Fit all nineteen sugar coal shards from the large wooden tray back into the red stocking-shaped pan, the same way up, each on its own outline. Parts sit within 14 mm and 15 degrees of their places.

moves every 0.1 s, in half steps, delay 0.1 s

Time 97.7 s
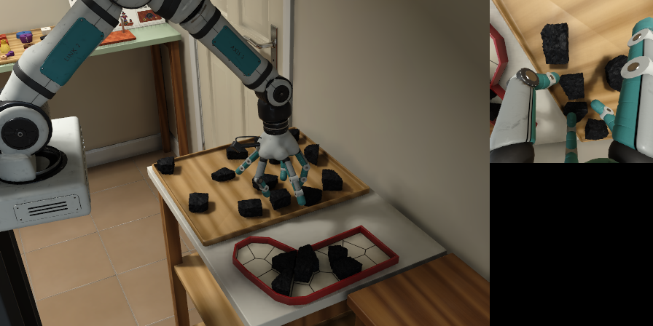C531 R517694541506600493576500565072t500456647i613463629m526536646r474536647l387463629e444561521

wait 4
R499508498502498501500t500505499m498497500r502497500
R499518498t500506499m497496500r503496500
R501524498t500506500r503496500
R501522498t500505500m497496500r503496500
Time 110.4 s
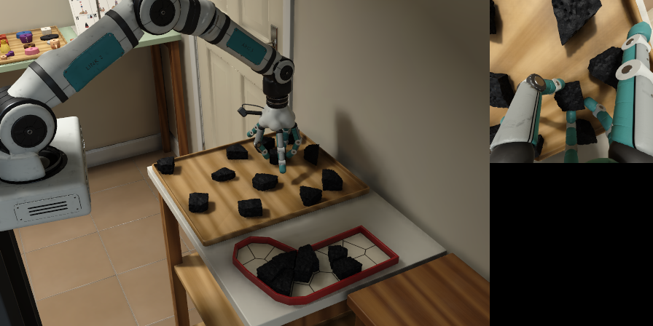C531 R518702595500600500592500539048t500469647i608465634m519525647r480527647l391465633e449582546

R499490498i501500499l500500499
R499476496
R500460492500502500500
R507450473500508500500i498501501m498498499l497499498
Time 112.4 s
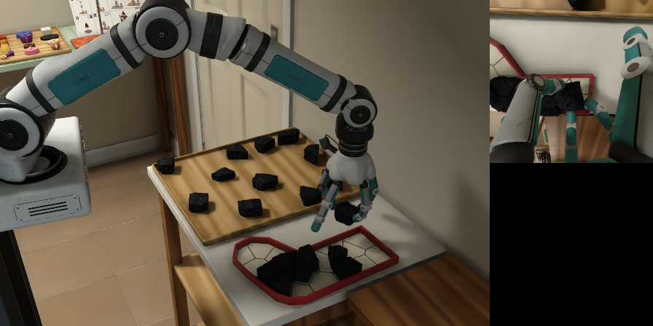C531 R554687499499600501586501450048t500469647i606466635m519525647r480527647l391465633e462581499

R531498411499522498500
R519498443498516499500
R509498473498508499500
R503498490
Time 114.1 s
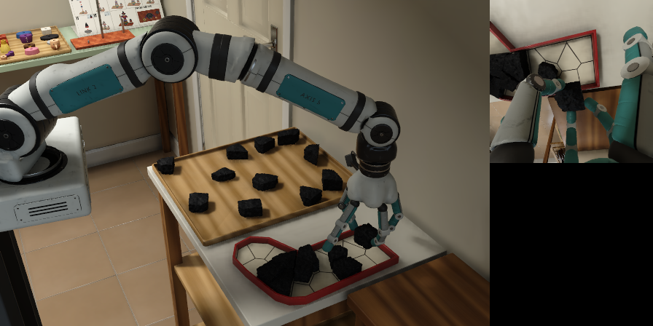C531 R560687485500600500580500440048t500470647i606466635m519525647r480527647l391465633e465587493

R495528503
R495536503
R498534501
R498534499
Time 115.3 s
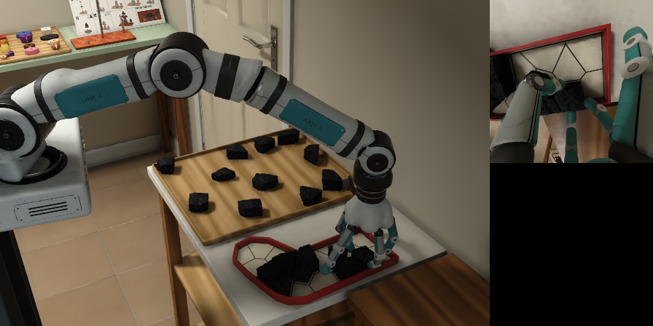C531 R559702485500600500580500440048t500469647i606466635m519525647r480527647l391465633e468594493

hold
Rt500502500m498499500r501498499l501500500
R498500499t500501500m499500500r500499500l501500500
Rt500499500m501500500r500501500l499500500
R498498499m501501500r500501500l499500500
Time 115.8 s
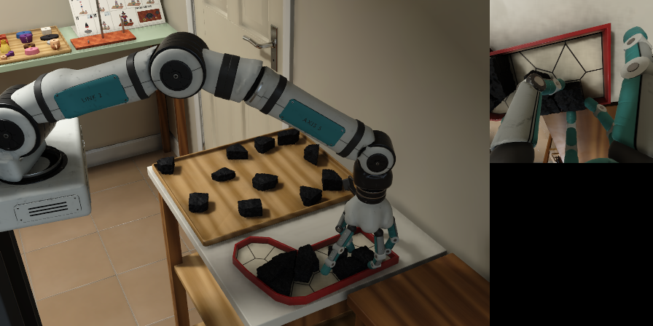C531 R559702485500600500580500440049t500469647i606466635m519526647r480527647l392465633e468594493

R498492499t500499500r499501500
R498478499t500499500m501501500r499501500
R498462501t500497500m502503500r498503500
R492456506500498500500t500493500i502499498m504505500r496505500l499500499
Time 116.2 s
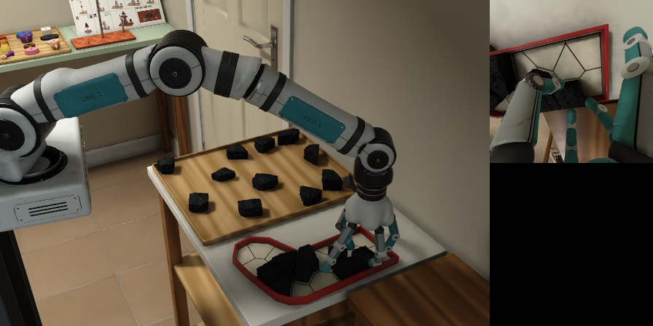C531 R559698485500600500580500440052t500467647i606466635m520527647r479529647l392465633e467592493

R485458519500494500500t500490500i505498496m505508500r495507500l497499497
R471470542500482500500t500489500m506509500r494508500
R454484567500472500500i504499497l497499497
R440494588500464500500i503499498r498502500l498499498
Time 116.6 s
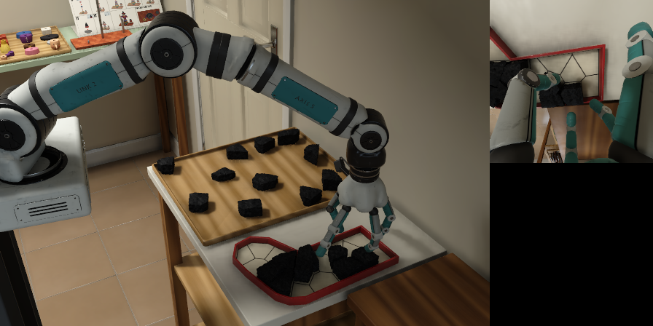C531 R553692494500600500587500450074t500455647i610464631m526536647r473537647l389464631e463582497

R433496598502458501500
R430496602502456501500
R430498602500456500500l499500499
R430498602500456500500
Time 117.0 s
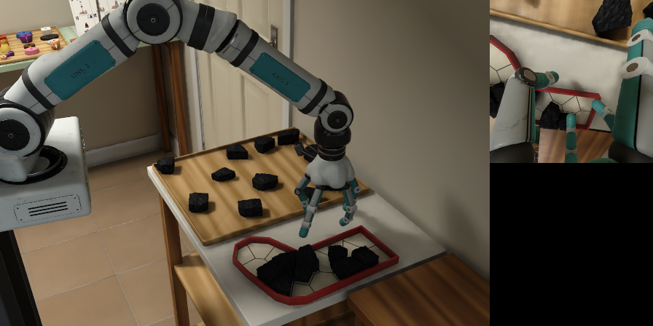C531 R539692516501600500598499481076t500454647i612464630m527537647r472537647l388463630e455570507

R430498602500456500500
R430498602501456502500i500500499
R430500602501458502500
R430502602502458501500
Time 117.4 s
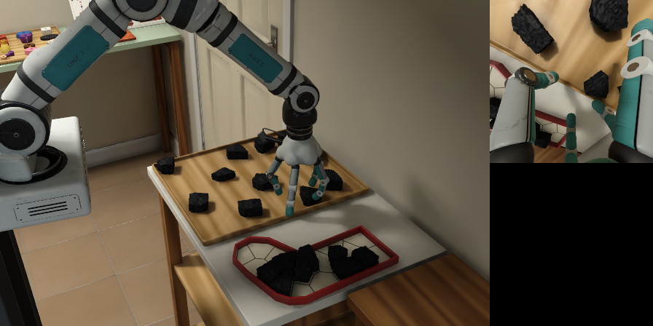C531 R524692539500600500599500514076t500454647i612464630m527538647r472537647l387464629e448564518

R431502600502458501500
R438504587500462500500i500500501
R450504572500468500500i501500500
R468504545502478501500
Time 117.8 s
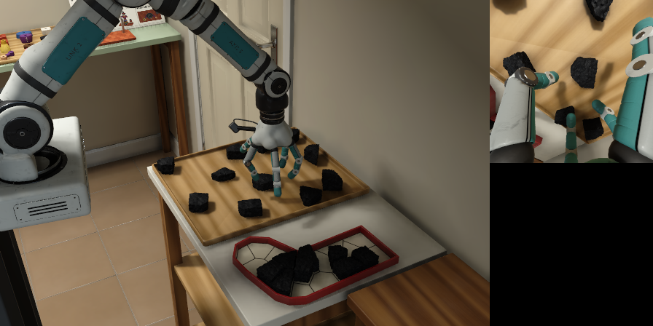C531 R510693559501600500591500542076t500454647i613463629m527538647r472537647l387464629e442561527

R482502522502490501500
R492500506
hold
hold
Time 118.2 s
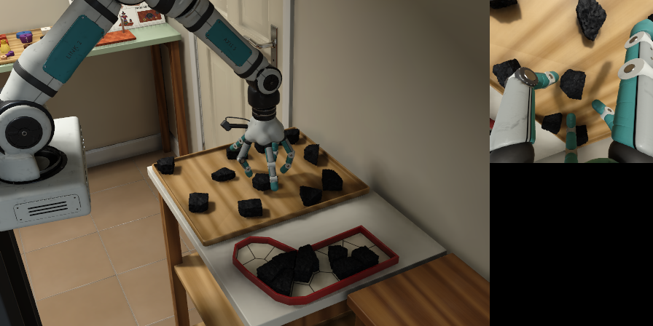C531 R508694562501600500589499546076t500454647i612464630m527538647r472537647l387464629e441561528

hold
hold
R499498496
R500498494
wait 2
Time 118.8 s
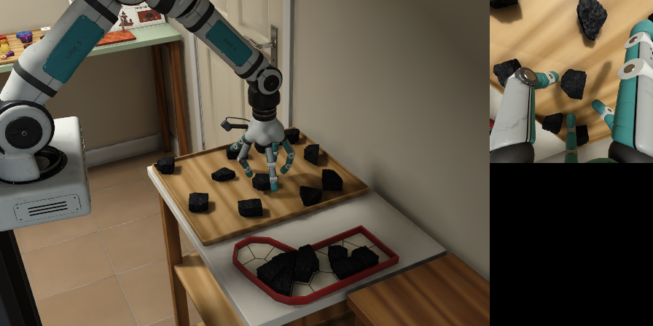C531 R508694561500600500589499546076t500454647i612464630m527538647r472537647l387464629e441561528

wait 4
R498510499500498500500t500504500m497496500r503497500
R498522499t500506500m496495500r504496500
R499530498500498500500t500506500r504496500
R499532498t500506500m496495500r503495500
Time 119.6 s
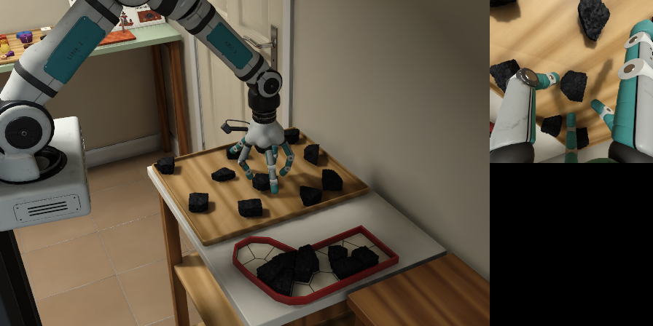C531 R508697562500600500589500546068t500459647i612464630m525534647r475534647l387464629e443564529

R499526498t500506500m496495500r503495500
R499516498t500506500m496495500r503495500
R499506498t500506500m496495500r504495500
Rt500506500m496495500r504495500
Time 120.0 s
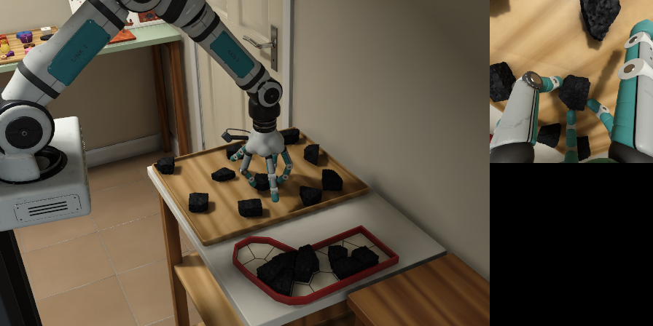C531 R508702561500600500588500547055t500465647i612464630m521529647r479529647l387464629e445566530

Rt500501499m500499499r502498499
Rt500504498i500499500m498496498l502500502
Ri499500501l504501504
Ri498500501m497497499l505501504
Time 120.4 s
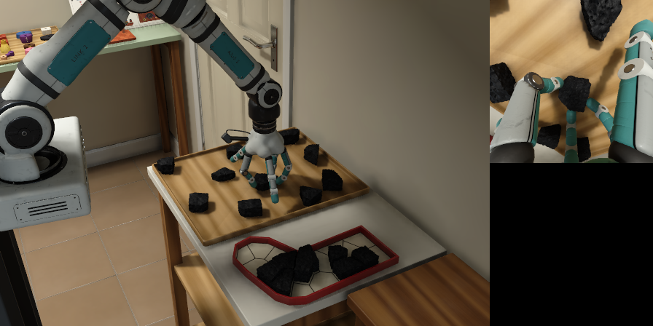C531 R508702561500600500588500547053t500466647i611464631m521528647r480528647l388464630e445566530

Ri498501502
R499492498
R499476498i497501503r502498499l502501502
R502460492500504500500t500503499i499500501
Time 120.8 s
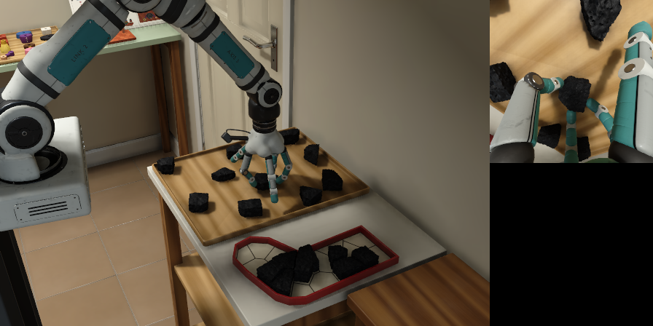C531 R508700561500600500588500547053t500466647i609464633m520529647r479528647l393465633e444565529

R508452471500520500500
R515448444499540502500
R523452411499564502500
R531460386500584500500
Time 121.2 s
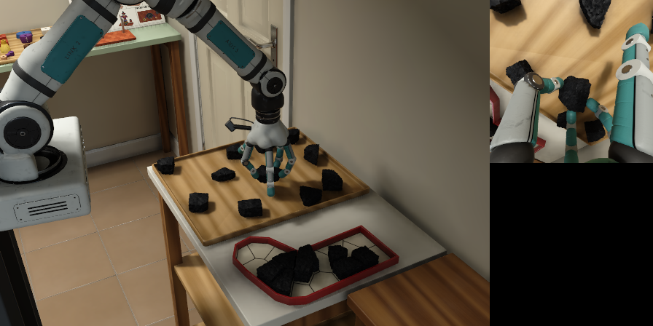C531 R512690550500600500598500519053t500466647i609464633m520529647r479528647l394466635e441559522

R536476371500594500500
R537488365500598500500
R537496365500600500500
R537498365500600500500
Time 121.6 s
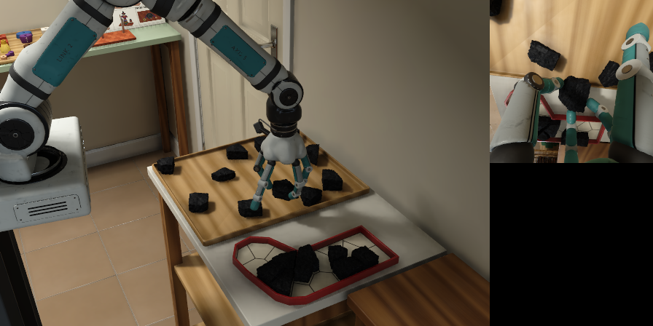C531 R520687521500600501585501448053t500466647i609464633m520529647r479528647l394466635e443558509

R537498365498600499500
R537498367498600499500
R537498367498598499500
R536498369498596499500
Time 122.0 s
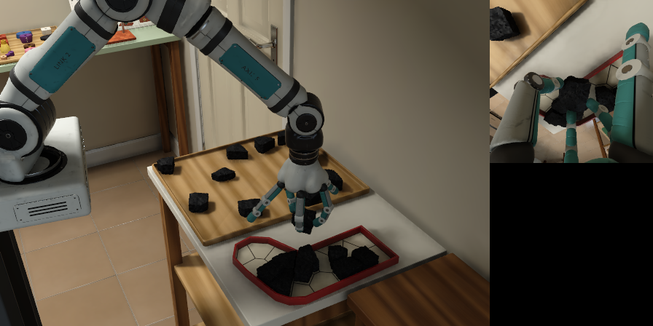C531 R529687488500600501517501401053t500466647i609464633m520529647r479528647l394466635e448562496

R531498382500588500500
R525498403500572500500
R516498438498546499500
R508498469498524499500
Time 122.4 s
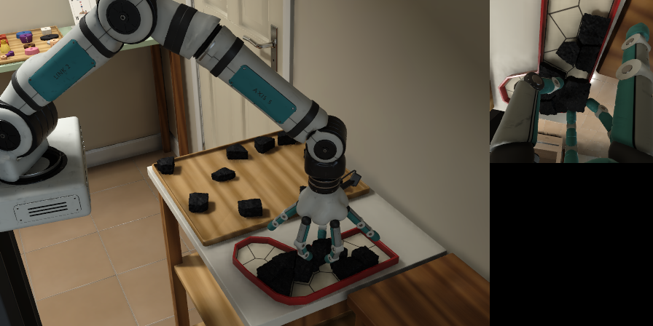C531 R534687471500600501472501404053t500466647i609464633m520529647r479528647l394466635e451567487

R503498490498510499500
R499498498
hold
hold
hold
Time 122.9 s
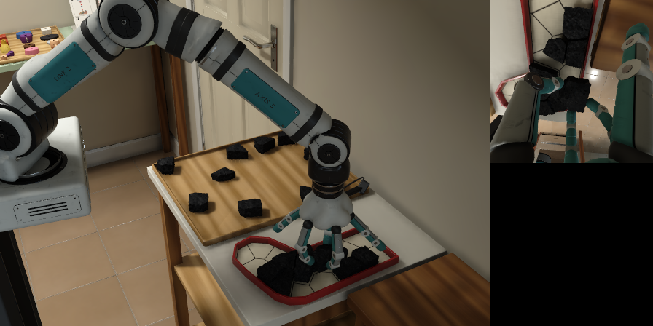C531 R535687470500600500468500405053t500466647i609464633m520529647r479528647l394466635e452567486

hold
R497498503
Rm498496498
hold
hold
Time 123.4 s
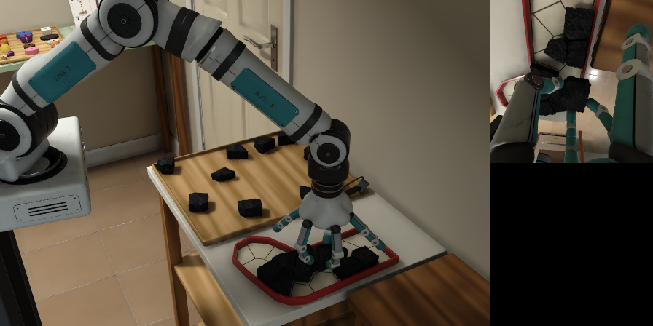C531 R534687470500600500468500405053t500466647i609464633m520528647r480528647l394466635e452567487

hold
hold
hold
R499510502
R499520502
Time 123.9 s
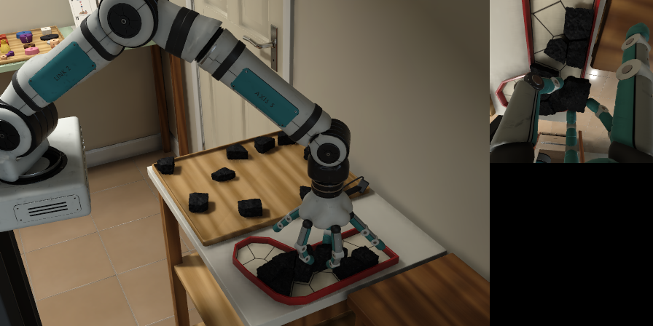C531 R535688470500600500468500405053t500466647i609464633m520528647r480528647l394466635e452568487

R498526501
R496524501
R496524501
R498522501
